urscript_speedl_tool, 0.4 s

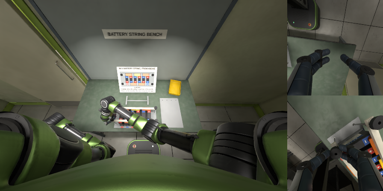R -269 807 227, 2 100 3, 51 -3 86, 20, tips 0 -19 145, 12 18 147, -12 19 146. L -584 783 149, 1 100 0, -100 1 -4, 26, tips 0 22 145, 12 -21 147, -12 -21 147. Base. Head 0 60. Camera 1834, 0 87 50, 100 0 0

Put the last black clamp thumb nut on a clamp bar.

speedl(in_tool([0.000, -0.002, 0.028, 0.00, -0.03, 0.74]), a=5) # right
rq_move(245) # right
set_thumb([0.000, 0.000, 0.000]) # right
set_index([0.000, 0.000, 0.000]) # right
set_middle([0.000, 0.000, 0.000]) # right
speedl(in_tool([0.000, 0.000, 0.000, 0.00, 0.00, 0.00]), a=5) # left
rq_move(203) # left
set_thumb([0.000, 0.000, 0.000]) # left
set_index([0.000, 0.000, 0.000]) # left
set_middle([0.000, 0.000, 0.000]) # left
set_base([0.000, 0.000, 0.000])
set_head([0.00, 0.00])
